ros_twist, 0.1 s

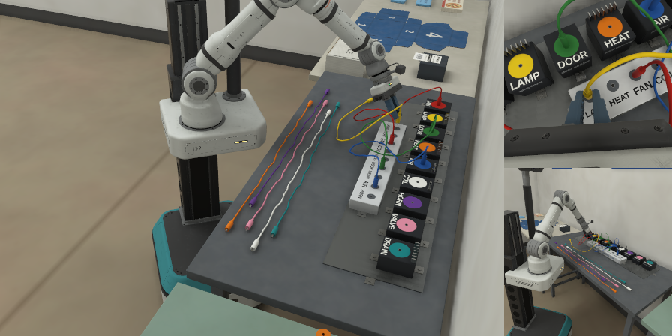R 289 629 90, 49 30 -82, 52 -85 0, 12. Base. Camera 1651 -252 994, -78 21 -59, 26 96 0

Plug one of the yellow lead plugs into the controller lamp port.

twist: {linear: {x: 0.000, y: 0.000, z: 0.000}, angular: {x: 0.00, y: 0.00, z: 0.00}}
gripper: {position: 0.000}
cmd_vel: {linear: {x: 0.000, y: 0.000}, angular: {z: 0.00}}
